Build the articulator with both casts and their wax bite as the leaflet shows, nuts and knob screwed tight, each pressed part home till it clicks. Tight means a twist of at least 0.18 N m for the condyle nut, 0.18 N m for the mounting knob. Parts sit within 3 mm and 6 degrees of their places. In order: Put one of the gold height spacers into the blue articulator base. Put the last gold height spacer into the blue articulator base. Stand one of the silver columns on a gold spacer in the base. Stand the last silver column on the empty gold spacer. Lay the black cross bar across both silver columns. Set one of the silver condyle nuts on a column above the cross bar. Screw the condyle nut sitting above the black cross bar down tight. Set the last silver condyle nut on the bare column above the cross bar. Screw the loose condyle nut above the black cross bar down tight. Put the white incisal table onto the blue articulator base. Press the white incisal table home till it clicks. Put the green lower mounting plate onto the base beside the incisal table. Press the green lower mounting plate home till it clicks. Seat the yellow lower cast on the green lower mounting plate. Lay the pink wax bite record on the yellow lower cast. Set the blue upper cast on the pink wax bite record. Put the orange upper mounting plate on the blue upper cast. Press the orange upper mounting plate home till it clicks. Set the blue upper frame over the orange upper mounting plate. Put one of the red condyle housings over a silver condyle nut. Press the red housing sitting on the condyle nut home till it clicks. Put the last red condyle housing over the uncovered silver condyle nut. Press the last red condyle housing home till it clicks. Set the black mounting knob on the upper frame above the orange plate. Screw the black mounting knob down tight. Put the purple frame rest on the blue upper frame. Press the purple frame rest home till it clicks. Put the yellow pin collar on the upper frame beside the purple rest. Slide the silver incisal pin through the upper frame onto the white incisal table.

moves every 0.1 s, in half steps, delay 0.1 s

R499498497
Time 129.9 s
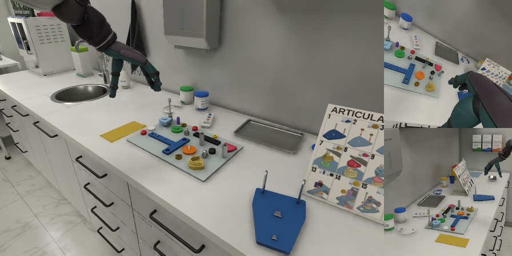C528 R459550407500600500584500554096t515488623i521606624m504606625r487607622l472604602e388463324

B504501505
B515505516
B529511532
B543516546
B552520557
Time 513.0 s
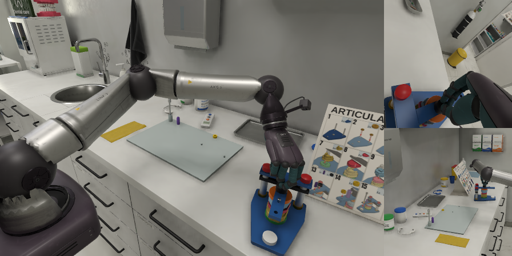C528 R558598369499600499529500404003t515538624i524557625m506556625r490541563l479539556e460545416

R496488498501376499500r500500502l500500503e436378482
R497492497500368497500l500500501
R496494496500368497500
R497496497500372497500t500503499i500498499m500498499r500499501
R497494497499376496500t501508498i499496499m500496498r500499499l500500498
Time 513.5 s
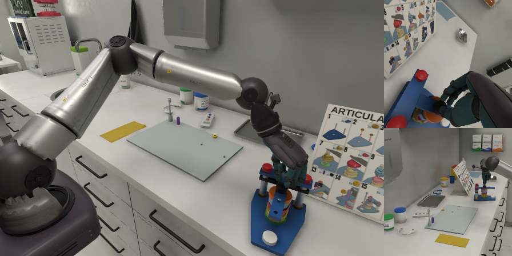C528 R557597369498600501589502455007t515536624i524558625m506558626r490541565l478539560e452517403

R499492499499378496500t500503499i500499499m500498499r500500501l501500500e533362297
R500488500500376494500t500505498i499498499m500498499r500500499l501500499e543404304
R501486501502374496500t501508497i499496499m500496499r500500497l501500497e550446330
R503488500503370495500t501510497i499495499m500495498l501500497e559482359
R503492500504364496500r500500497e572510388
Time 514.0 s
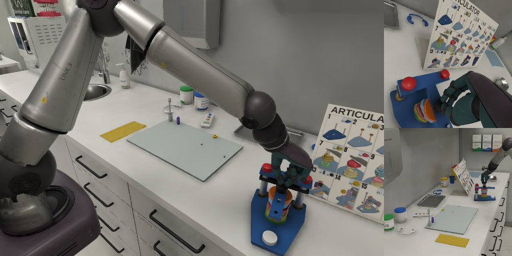C528 R557597369498600498594502534000t516544622i523554624m506553624r490540563l479539557e461498369

R501496499504362496500t499493503i501502501m500503502r500500502l500500503e583534410
R500498497506360498500r499501503
R499500496504360499500
R498502494503360500500r500500502l500500501
R498504494501360501500e596598466
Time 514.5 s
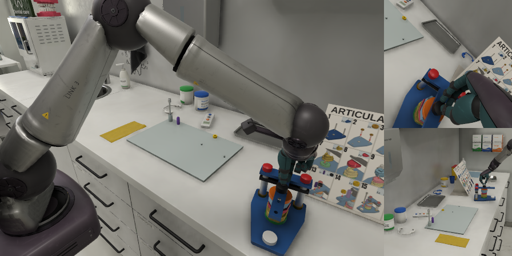C528 R558597370501600499530501595002t515538625i524556625m506556625r490541565l479539559e477507355

R496504493503366503500
R496512493503402503500
R496518496501450501500
R496516496501520501500
R495508497500580500500
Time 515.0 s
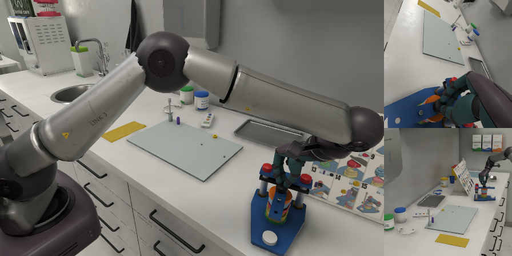C528 R558598369500600500464500593003t515538625i524556625m506556625r490540566l479539560e488520352

R496508496499624501500m500501500e429414520
R496508496499644501500e413406535
R497508497500652500500t501500499i500502501e405414547
R497508497500654500500t502500499m501501500e405424555
R497506497500652500500t502501499e408440565
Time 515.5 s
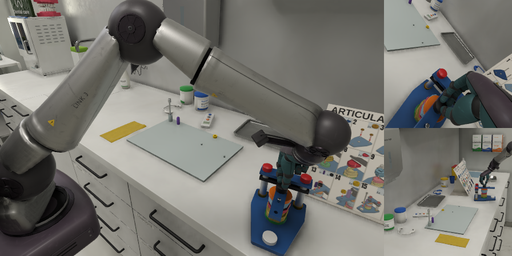C528 R558599369500600500540500592004t514536625i524554625m506556625r490540566l479539560e472504358

R497506497500646500500m501502501
R497506497500632500500t503502500i500504502
R496506498501616499500t502503500i500505502m500501501
R497506497500602497500t502503500i501506502e452524623
R497506497499592499500
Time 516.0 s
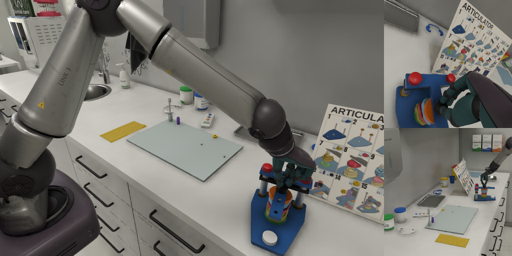C528 R558599369499600500594501534004t515536624i523554625m507557625r490540566l479539560e461499370

R497508497499586499500i501506501
R499508499499586499500i501506501m499500500
R499508499499588499500
R497506500499594499500i501505501
R499508499499608499500i502505502m500500501
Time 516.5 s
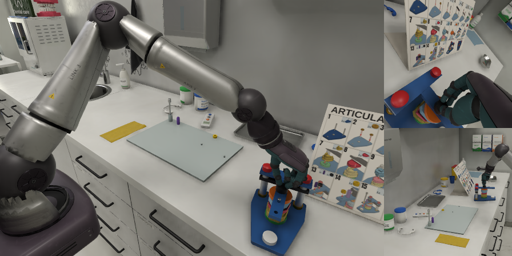C528 R557599369499600500596501471004t515538624i523556625m506557625r490540566l479539560e453516403

R497508497499624499500m500499501e510686611
R499508499499638499500e538682573
R499508499499644499500e563656529
R499508499499612499500t500502499i499498499
R497508497499570499500i499496498
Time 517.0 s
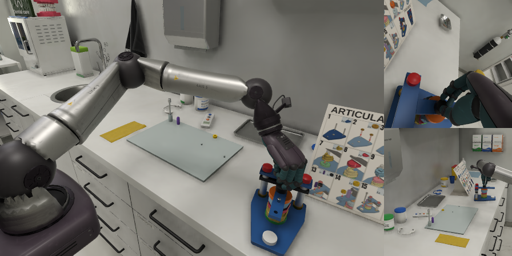C528 R558599369499600500544501410006t515537625i525561627m506556625r490540566l479539560e459546416

R497508497499534499500i499496499
hold
hold
R499508499
hold
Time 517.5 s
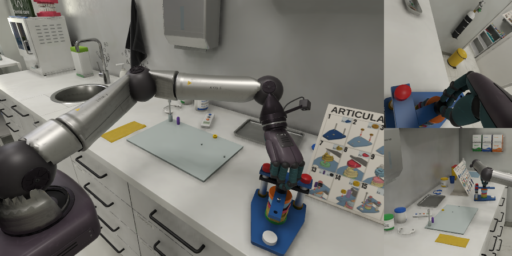C528 R557599369500600499524499403004t515537624i524556626m506556625r490540566l479539560e462549415

Rt501501500i500502500m501502501
R499498499m501503501
R499490499501498499500t500497500i500505500m501506501
R499488499501484499500t500483500i500516500m500520500
R497490497501466499500t500471500i500526500m501534498
R496496498501452499500t500472500i500525500m499527499
R497502500500444500500t499483500m499514500
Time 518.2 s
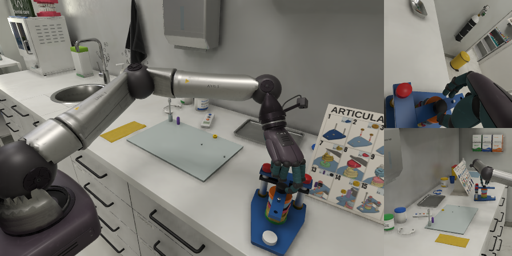C528 R557597369500600500537500407057t516512625i524582626m507587625r490540566l479539560e458545416

R497506500500440500500m499502501e464458505
R497506500500440500500t500498500m500499500
R497504500499454499500i500501500
R497504497
R499524499
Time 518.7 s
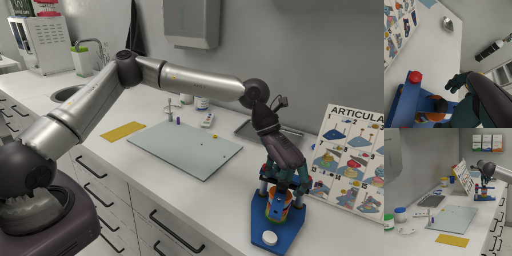C528 R557599369500600499566500425068t515505625i524588626m506589625r490540566l479539560e453537416

R500546497
R499556499
R500548497t500504500i500497500m500495500
R499530499t500503500i500499500m500496500
Rt500505500i500499500m500498500r500500499l500500499
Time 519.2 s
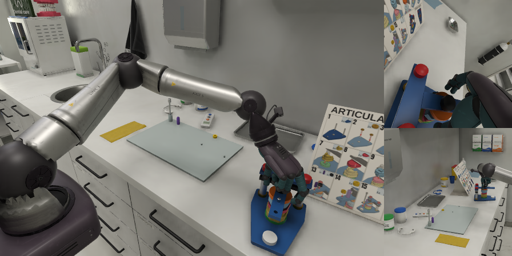C528 R557607369500600499567499426063t515508625i524586626m506585625r490540566l479539560e454540417

Rt500502500i500498500m500497500r499500500l500501500
Rt500504500i500491500m500495500l500501500
Rt500504500l500500501
Ri500496500m500499500
Rt499500500m500499500
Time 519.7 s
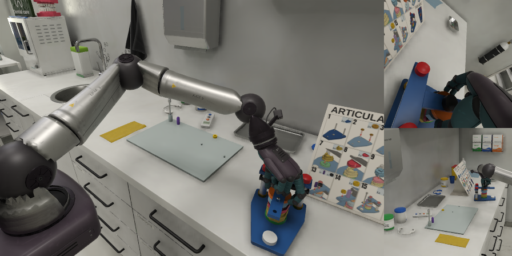C528 R557608369500600499567499426054t515511625i524581626m506581625r490540566l479539560e454540417

Rt500505500i499498500m500498500r501500499l501500499
Rt500509499i499495499m500495499r501500497l501500497
Rt501510499
Rt501510499i500493499m500494499r500500497l501500497
Rt501510499r500500497l501500497
R500498497501492501500
R500498497500484500500r500500497l500500498
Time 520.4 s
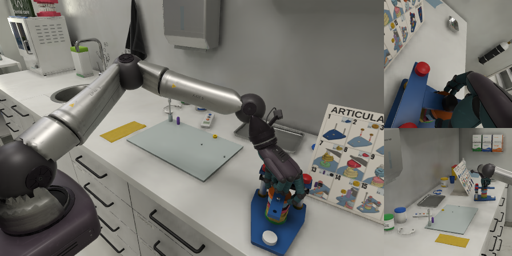C528 R557608369500600499568499426052t515513624i524580625m506580625r491540561l480539555e454540417

R501498499501476499500r500500497l500500498e496472490
R500498500501472499500
R500498500500478500500r499501498l500501498
R499498499500486500500
hold
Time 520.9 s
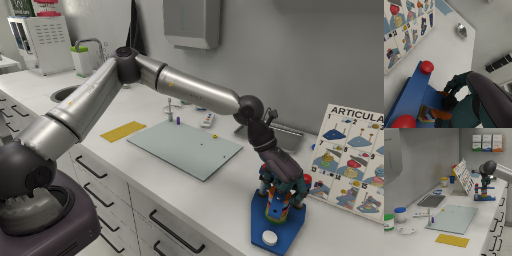C528 R557608369500600500577500436052t516512624i524580625m506579625r490540558l479540553e453535415

Rt499510499r500501499l500501499
hold
hold
Rr500501499l500501499
hold
hold
R500500497
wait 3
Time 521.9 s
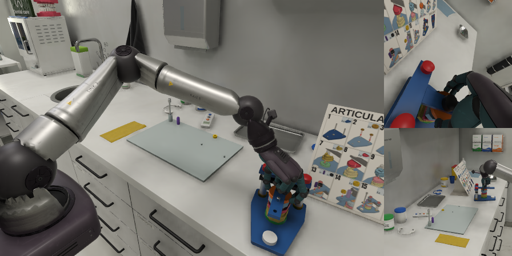C528 R557608369500600499578500438052t516512624i524580625m506579625r490542556l478542551e453534415

Rt499506500i500497500m500498500r500501500
Rt500501500i500499500m500499500r500501500
Rt500498500i500502500m500502500r500499500
Rt500496500i500504500m500504500r500499500
Rt500493500i500509500m500509500r500499502l500499501
Ri500507500l500498504
R499498499t500497500r500499506l501497504
Rt499500500m500501500r500499504l501499505
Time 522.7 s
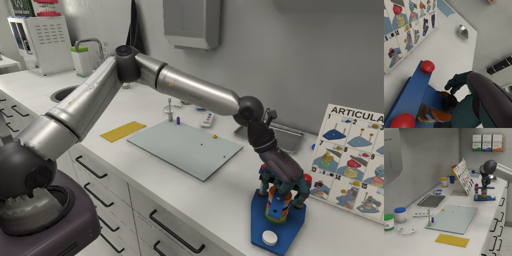C528 R557608369500600499578500438068t516505625i524588625m506588625r490541558l478540553e454534415

R499480499i499500500
R499442499r500500502l500500503
R499422499500494500500t500510500i500489500m500489500r500500504l500500503
R499432499500482500500t500511500i500488500m500488500
R499460496500470500500t500511500i500488500m500488500e492444473
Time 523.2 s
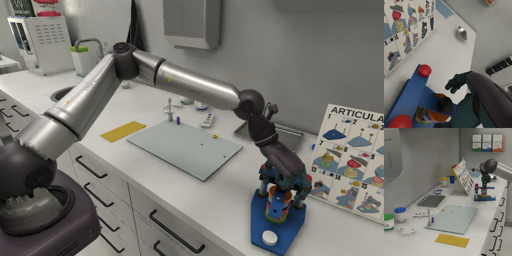C528 R557600369500600499579500439058t515510625i524583626m506583625r490540564l478539559e452529413

R499482496500462500500t500510500i500488500m500488500e497440463
R502492496500456500500t500509500i500488500m500488500e500436455
R500496497500456500500t500510500i500487500m500488500
R500498497500444500500t500511500i500489500m500489500
R499498496501424501500t500511500i500494500m500494500
